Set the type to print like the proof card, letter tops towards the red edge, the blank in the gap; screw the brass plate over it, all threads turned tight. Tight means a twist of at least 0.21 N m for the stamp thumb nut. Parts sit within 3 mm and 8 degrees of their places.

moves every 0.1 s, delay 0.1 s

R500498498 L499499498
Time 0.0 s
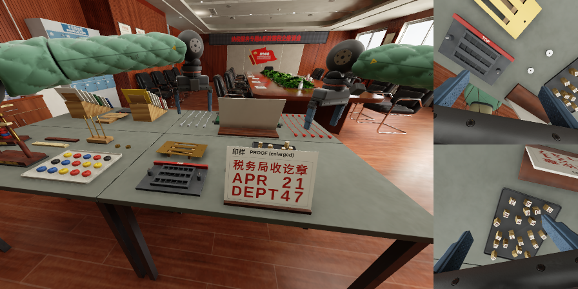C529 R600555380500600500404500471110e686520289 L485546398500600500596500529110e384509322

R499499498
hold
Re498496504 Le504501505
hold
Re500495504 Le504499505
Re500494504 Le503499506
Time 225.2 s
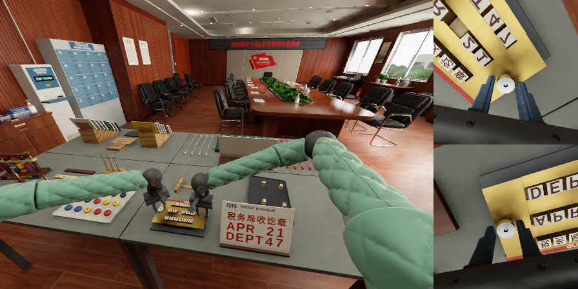C529 R489673375500600500402500518034e607571375 L433673382500600500415500448034e346578299

R500499499500446500500 L500498499500444500500
R500497499500445500500 L500498499500443500500
R501499498500445500500 L500499499500443500500
R500498499500450500500e491493503 L500499499500448500500e503511501
R500499499500468500500 L500499499500466500500
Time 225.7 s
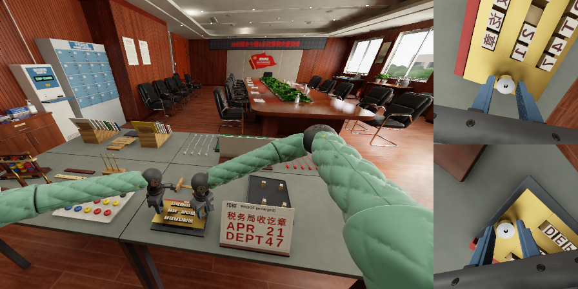C529 R489673375500600500438500422034e605566376 L433673382500600500510500400034e346583298

hold
R501499499500498500500
R501498499500500500466 L501498499500500500466
hold
hold
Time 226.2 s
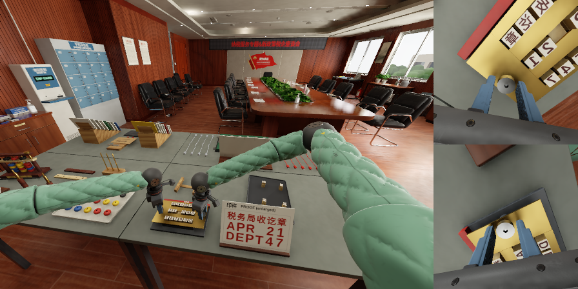C529 R489673375500600500463500407034e604563377 L433673382500600500539500408034e346583297

R500499499
hold
hold
hold
hold
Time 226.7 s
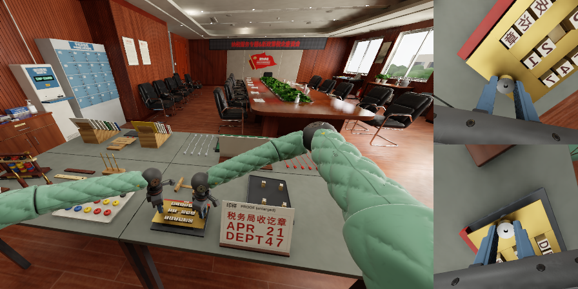C529 R489672375500600500462500407025e604563377 L433673382500600500539500408027e346583297

R500499499500503500500 L500499499500504500500
R500499499500522500500 L500499499500523500500
R500499499500542500500 L500499499500543500500
R500499499500552500500e499512500 L500499499500555500500e505494507
R500499499500554500500 L500499499500556500500
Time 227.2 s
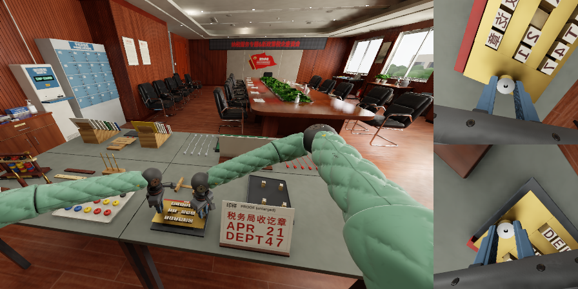C529 R489672375500600500436500423025e605566376 L433673382500600500509500400027e346582298

R500499499500555499500 L500499499500557500500
R500499499500554499500 L500499499501556500500e505494507
R500499499500554500500 L500499499501557500500
R500499499500553500500e501512499 L500499499500556500500
R501499499500554500500 L500499499500556500500
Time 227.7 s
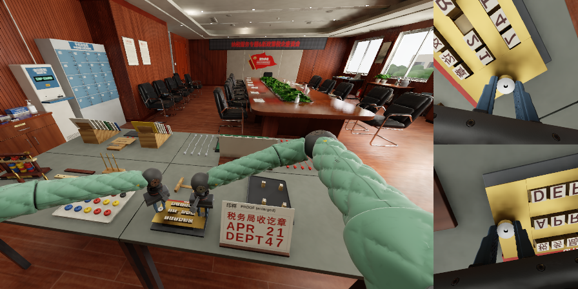C529 R489673375500600500402500520025e607571375 L433673382500600500414500450027e346578299

R501499499500554500500 L500499499500556500500e505494507
R501499499500553500500 L500499499500556500500
R501499499500554499500e499512499 L500499499500557500500
R501499499500554499500 L500499499500556500500
R501499499500554500500 L500499499500556500500
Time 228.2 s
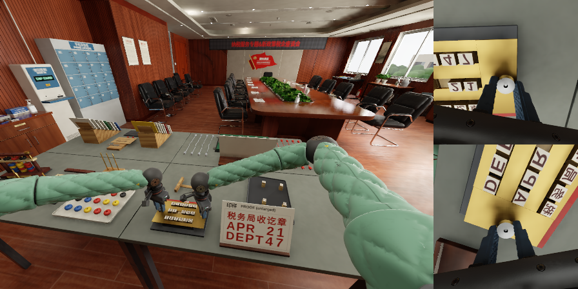C529 R489673375500600500462500592025e609577374 L433673382500600500412500548027e347573301

R501499499500554500500 L500499499500556500500e505497506
R501499499500555499500 L500499499500558500500
R501499499500555500500e498514498 L500499499500557500500
R501499499500554500500 L500499499500556500500
R501499498500554500500e499513498 L500499499500556500500e505497505
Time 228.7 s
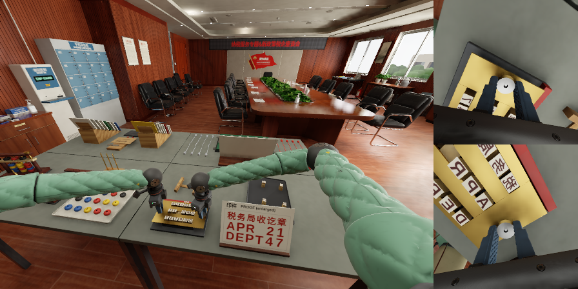C529 R489673375500600500556500583025e611584372 L433673382500600500495500600027e347570302

R501499498500554500500 L500499499500557500500
R501499498500554500500 L500499499500557500500
R501499498500555500500e499515497 L500499499500557500500e506498506
R501499498500554500500 L500499499500556500500
R500499498499554500500 L500499499500557500500
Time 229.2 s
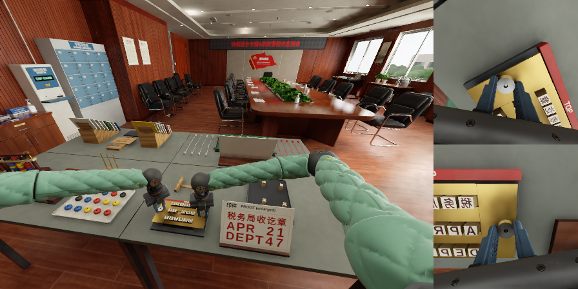C529 R489673375500600501600500510025e613590370 L433673382500600500576500565027e348567303

R500499498499555500500e498517496 L500499499500558500500e505499507
R500499498500554500500 L500499499500556500500
R500499498500554500500 L500499499500556500500
R500499498500550500500e498513497 L500499499500552500500
R500499498500531500500 L500499499500533500500
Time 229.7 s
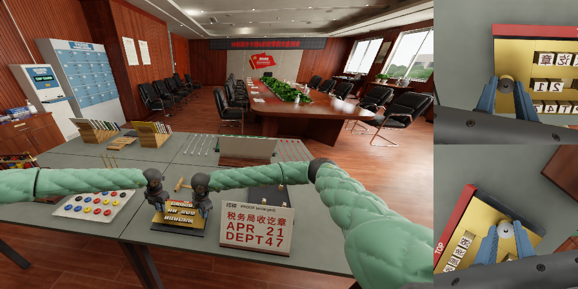C529 R489673375500600500556500417025e614598368 L433673382500600500591500459027e349564304

R500499498500513500500 L500499499500514500500
hold
hold
R500499498500499500510 L500499499500500500510
R500499498500499500509 L500499499500500500508
hold
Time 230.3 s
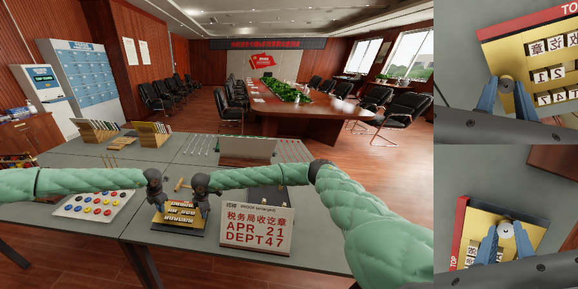C529 R489673375500600500538500408025e614599367 L433673382500600500581500441027e349564304

hold
R499498499500496500500 L500498499500496500500
R499498500500478500500 L500498499500477500500e504503504
R500499500500459500500 L500498499500457500500
R500499499500448500500 L500499499500446500500
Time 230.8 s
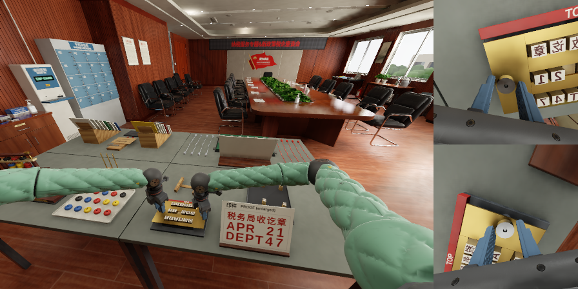C529 R489673375500600500550500413034e614598368 L433673382500600500588500452035e349564304

R501499498500446500500 L500499499500444500500
R500498499500446500500e494487506 L500498500500444501500e502508504
R500498499500445500500 L500498499500443501500
R500498499500447500500 L500499499500444500500
R500498499500446500500e493488505 L500499498501443500500e501509502
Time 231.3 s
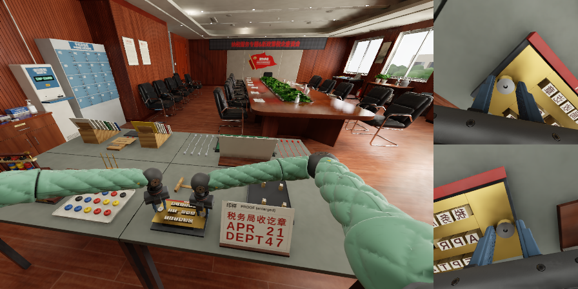C529 R489673375500600500600500492034e613591370 L433673383500600500588501548035e349567303

R500499499500447500500 L500499499501444500500
R500498499500447500500 L500498499500445500500
R500499499500446500500e493489505 L500499499500443500500e502509502
R500498500500446500500 L500498499500443500500
R501499499500445500500 L500498499501443500500
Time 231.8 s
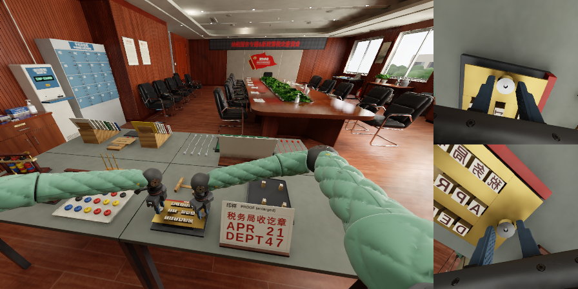C529 R489673375500600500563500578034e611585372 L433673382500600500504500600035e348570302

R500499498500446500500e493490504 L500499499501444500500e502509502
R500498498500445500500 L500499498500443500500
R500498499500447500500 L501498499500444500500
R500499499500447500500e492490504 L500499499500444500500
R500499500500445500500 L500499499500443500500
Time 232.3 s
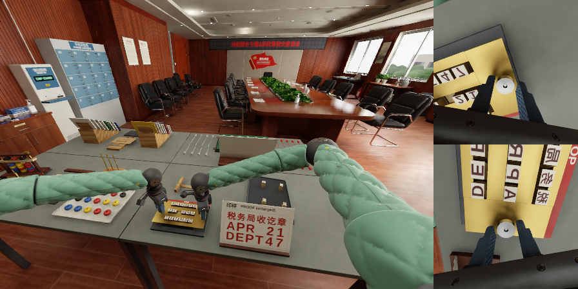C529 R489673375500600500480500598034e609578374 L433673382500600500423500564035e347573301

R500498499500446500500 L500499499500444500500e503509502
R501499499500446500500 L501499499500444500500
R500498499500445500500e491490504 L501498499500443500500
R500499499500445500500 L500499499500443501500
R500498499500446500500 L500498499500443501500e503512501
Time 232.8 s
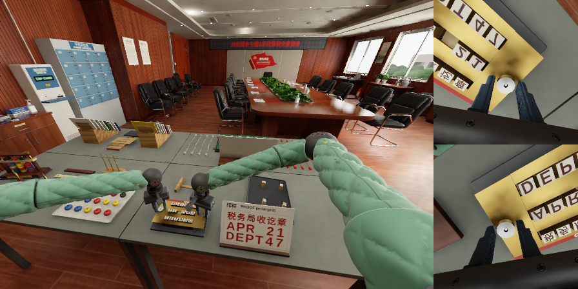C529 R489673375500600500404500528034e607572375 L433673382500600500409500458035e346577300

R501499499500446499500 L500498499500443500500
R500498499500446500500 L500498499501443500500e503511501
R500498499500445500500 L500499499501443500500
R500499499500445500500e490491503 L500499499500443500500e503511501
R500499499500449500500 L500499499500447500500
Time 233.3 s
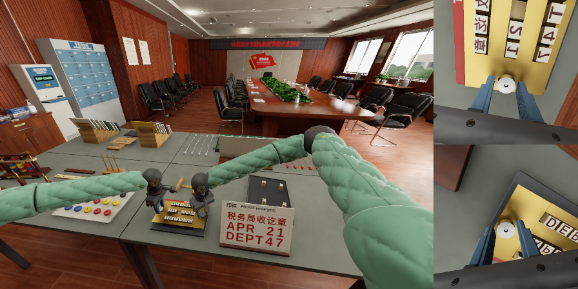C529 R489673375500600500423500436034e605567376 L433673383500600500489500401035e346581298

R500498499500468500500 L501499499500466500500
R501499499500487500500
L500498499500498500500
R501499499500500500466 L500498499500500500466
L500498499
